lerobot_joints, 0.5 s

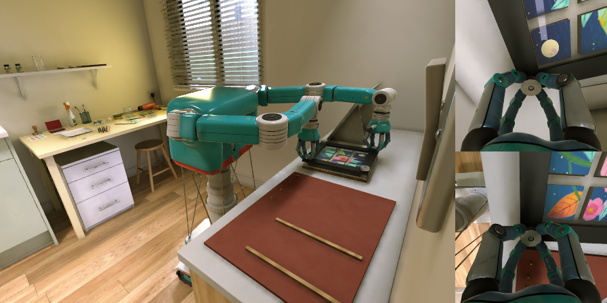R joints 96 13 -68 82 88 -94 136, 418 70 58, 0 0 -100, 66 -75 -1, 23, tips 0 -19 123, 19 0 123, 0 18 123, -18 0 123. L joints 93 35 -76 37 -86 90 -136, 654 256 56, 0 0 -100, -92 -39 0, 23, tips 0 19 123, 18 0 123, 0 -18 123, -18 0 123. Torso joints 285. Base. Camera 626 -843 472, -51 77 -38, 85 52 -8
{"right_j1.pos": 96.0, "right_j2.pos": 13.2, "right_j3.pos": -68.3, "right_j4.pos": 81.6, "right_j5.pos": 87.5, "right_j6.pos": -94.1, "right_j7.pos": 135.9, "right_grip.pos": 18, "right_thumb_x.pos": 0.0, "right_thumb_y.pos": -18.6, "right_thumb_z.pos": 123.2, "right_index_x.pos": 18.7, "right_index_y.pos": 0.0, "right_index_z.pos": 123.0, "right_middle_x.pos": 0.0, "right_middle_y.pos": 17.5, "right_middle_z.pos": 123.0, "right_ring_x.pos": -17.7, "right_ring_y.pos": 0.0, "right_ring_z.pos": 122.6, "left_j1.pos": 93.5, "left_j2.pos": 34.9, "left_j3.pos": -75.6, "left_j4.pos": 37.0, "left_j5.pos": -86.3, "left_j6.pos": 90.0, "left_j7.pos": -136.1, "left_grip.pos": 18, "left_thumb_x.pos": 0.0, "left_thumb_y.pos": 18.6, "left_thumb_z.pos": 122.7, "left_index_x.pos": 18.4, "left_index_y.pos": 0.0, "left_index_z.pos": 123.4, "left_middle_x.pos": 0.0, "left_middle_y.pos": -17.8, "left_middle_z.pos": 122.7, "left_ring_x.pos": -17.8, "left_ring_y.pos": 0.0, "left_ring_z.pos": 122.9, "t1.pos": 284.5, "forward.pos": 0.0, "left.pos": 0.0, "turn_left.pos": 0.0}

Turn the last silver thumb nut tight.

{"right_j1.pos": 96.1, "right_j2.pos": 13.2, "right_j3.pos": -67.9, "right_j4.pos": 81.8, "right_j5.pos": 87.6, "right_j6.pos": -94.5, "right_j7.pos": 141.4, "right_grip.pos": 27, "right_thumb_x.pos": 0.0, "right_thumb_y.pos": -25.1, "right_thumb_z.pos": 123.5, "right_index_x.pos": 25.4, "right_index_y.pos": 0.0, "right_index_z.pos": 123.4, "right_middle_x.pos": 0.0, "right_middle_y.pos": 24.8, "right_middle_z.pos": 123.5, "right_ring_x.pos": -24.0, "right_ring_y.pos": 0.0, "right_ring_z.pos": 123.0, "left_j1.pos": 93.8, "left_j2.pos": 34.9, "left_j3.pos": -75.7, "left_j4.pos": 36.9, "left_j5.pos": -86.5, "left_j6.pos": 90.3, "left_j7.pos": -141.5, "left_grip.pos": 27, "left_thumb_x.pos": 0.0, "left_thumb_y.pos": 25.1, "left_thumb_z.pos": 123.1, "left_index_x.pos": 25.2, "left_index_y.pos": 0.0, "left_index_z.pos": 123.4, "left_middle_x.pos": 0.0, "left_middle_y.pos": -24.2, "left_middle_z.pos": 123.0, "left_ring_x.pos": -24.8, "left_ring_y.pos": 0.0, "left_ring_z.pos": 123.0, "t1.pos": 283.4, "forward.pos": 0.0, "left.pos": 0.0, "turn_left.pos": 0.0}
